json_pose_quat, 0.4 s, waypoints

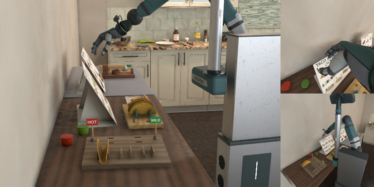R 273 611 367, -28 49 -82, 86 50 0, 51, tips 15 14 124, 21 80 126, 4 80 125. Base. Camera -1427 796 597, 94 -21 -25, -22 -97 -1
{"arm": {"position": [0.273, 0.611, 0.367], "rotation": [0.258, -0.474, -0.828, -0.151], "gripper": 0.051, "thumb": [0.015, 0.014, 0.124], "index": [0.021, 0.080, 0.126], "middle": [0.004, 0.080, 0.125]}, "base": [0.000, 0.000, 0.000]}

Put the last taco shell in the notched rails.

{"arm": {"position": [0.275, 0.612, 0.367], "rotation": [0.258, -0.475, -0.828, -0.150], "thumb": [0.015, 0.013, 0.124]}, "base": [0.081, 0.006, 0.149]}
